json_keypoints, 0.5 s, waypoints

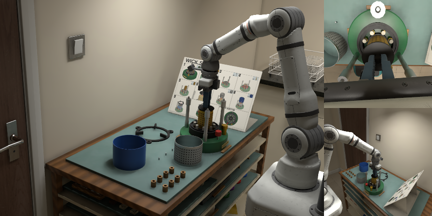R 506 -141 194, 0 0 -100, 10 -100 0, 13. Base. Camera -226 1359 815, 50 -79 -36, -83 -55 5
{"arm": {"points": [505.5, -140.6, 313.9, 504.3, -124.8, 193.8, 507.4, -157.2, 193.9]}, "base": [0.0, 0.0, 0.000]}

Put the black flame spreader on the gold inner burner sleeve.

{"arm": {"points": [504.9, -140.5, 306.5, 504.2, -130.9, 186.5, 506.1, -150.8, 186.6]}}
